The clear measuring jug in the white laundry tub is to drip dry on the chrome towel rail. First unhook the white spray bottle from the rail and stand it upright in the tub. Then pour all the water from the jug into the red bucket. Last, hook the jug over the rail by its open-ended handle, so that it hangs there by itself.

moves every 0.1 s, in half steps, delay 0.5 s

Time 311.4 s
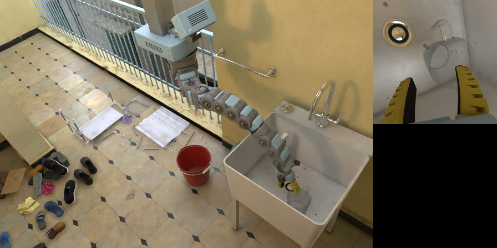C545 R581857459523595479569469434057e532759500

R502542498
R500538498
R504532500
R506528498
R502526498
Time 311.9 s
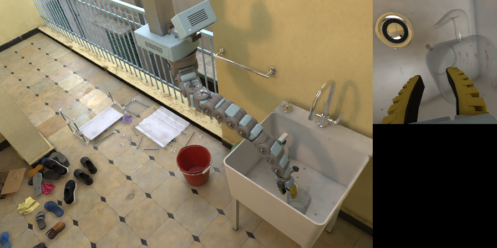C545 R582870459523595479569468435046e531773500

R500516498
hold
R500502500500500500500
hold
R498502502500500500460
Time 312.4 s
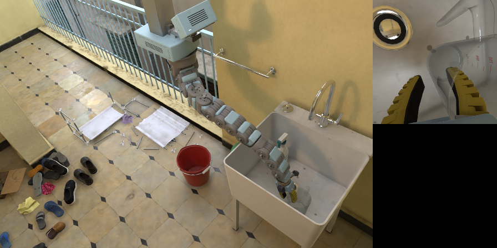C545 R582878458523595479569468435046e530787503

R500500500500500500460
R500500500500500500460
R500500502500500500467
hold
hold
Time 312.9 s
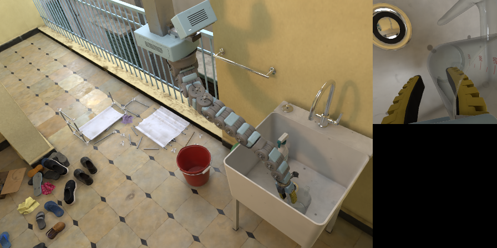C545 R582879458524595478569468435045e530788503

hold
hold
R500500500
R500494500e500496502
R500486500e500488500
